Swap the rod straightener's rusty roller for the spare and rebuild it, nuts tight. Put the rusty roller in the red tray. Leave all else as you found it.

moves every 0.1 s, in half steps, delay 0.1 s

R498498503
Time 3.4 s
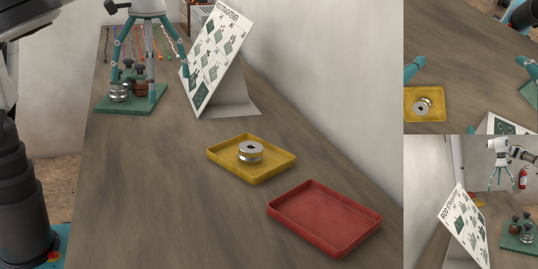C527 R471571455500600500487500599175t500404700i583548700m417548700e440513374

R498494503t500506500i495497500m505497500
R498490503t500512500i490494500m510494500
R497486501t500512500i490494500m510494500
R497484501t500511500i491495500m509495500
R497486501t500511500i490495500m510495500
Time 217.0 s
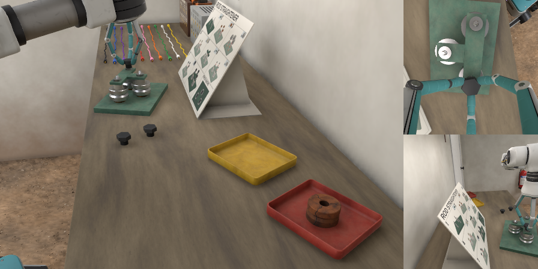C527 R441588552500600500427500568025t500482698i517509698m485510699e455525464

R496498500499584498500i463481482m533477482
R496496500500572500500
R496496500500562500500i461483482m532474482
R496496500500546500500
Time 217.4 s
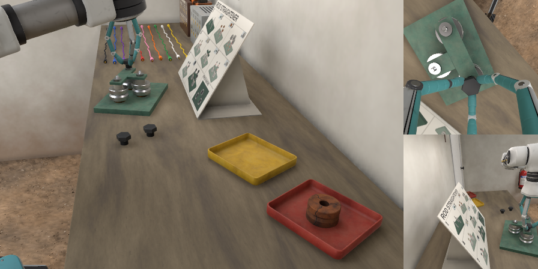C527 R442588552500600500460500591025t500481698i518507698m486511698e455525464

R496496500500528500500t500527490i459485481m531473482
hold
Ri459486481m530472482
hold
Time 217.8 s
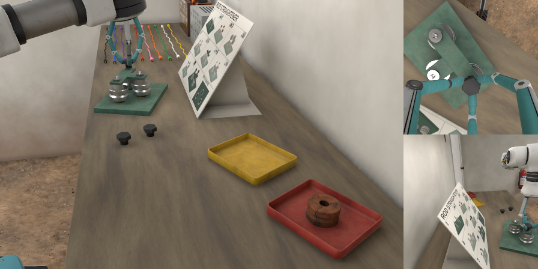C527 R442588552500600500475500597025t500481698i518507699m486512698e455525464

Rt500526490i459487481m529471482
Rt500520493i469488487m524480488
R496498500499498498500t500507498i489496497m508492497
R496498500499496498500t500499500i501500500m500501500
R496498500500494500500t500499500i501501500m499501500
R496496500500490500500t500499500i501501500m498501500
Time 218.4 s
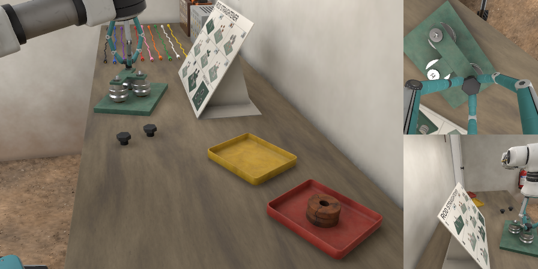C527 R442587552500600500472500596029t500479698i520508699m485513699e455524464

R496486500500478500500t500498500i501501500m498500500
R496476500500462500500t500494500i504503500m494502500
R496468500500438500500t500490500i507506500m491503500
R498468496500418500500t500493501m491503501
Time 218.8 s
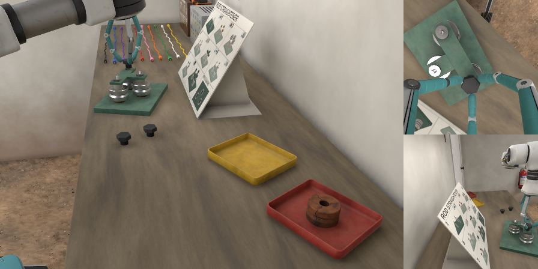C527 R441585552500600500459500591037t500475698i523510699m481514699e455524464

R504474482499404498500t500496501i503504501
R510482463499398498500t500501501i499501501m499499501
R521494428500398500500t500505499i492497499m508494498
R533504398500398500500t500501500i498500500m501498500
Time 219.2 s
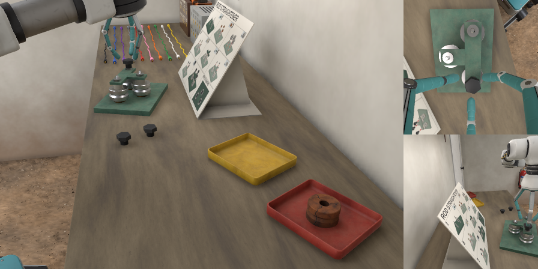C527 R442581548500600500418500557048t500470699i526515700m474516700e455522462

R539518374500398500500m499500500
R541528366500396500500
R539536367498396501500
R540540369497398499500
